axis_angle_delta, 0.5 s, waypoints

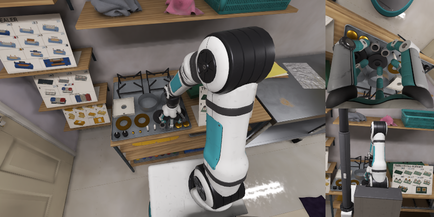R 452 64 173, -1 -1 -100, 44 90 -2, 71, tips 0 -51 147, 39 -12 147, 23 32 147, -23 32 147, -39 -12 147. Base. Camera 15 177 896, 59 -8 -81, -14 -99 0

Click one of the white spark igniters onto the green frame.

position: 3.8 11.6 -3.2; rotation: 0.06 -0.02 -1.00 10.0; gripper: 3.7; thumb: 0.0 2.1 0.0; index: -1.6 0.5 0.0; middle: -1.0 -1.3 0.0; ring: 1.0 -1.3 0.0; little: 1.6 0.5 0.0
